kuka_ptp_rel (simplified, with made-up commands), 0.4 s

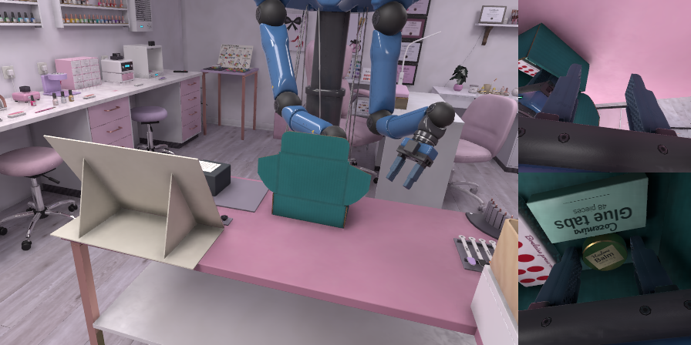R joints -38 27 64 -11 -78 41, 555 97 22, 30 -1 -96, 4 100 0, 55. L joints 29 3 113 33 -102 -60, 485 303 130, 41 -38 -83, 67 74 -1, 50. Torso joints 708. Base. Camera 1536 164 546, -89 -25 -39, -28 96 4

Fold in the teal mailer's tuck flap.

R: PTP_REL {A1 -0.04, A2 0.16, A3 4.92, A4 0.11, A5 -5.53, A6 -1.04}
L: PTP_REL {A1 1.58, A2 2.85, A3 -4.10, A4 5.20, A5 -2.19, A6 8.93}
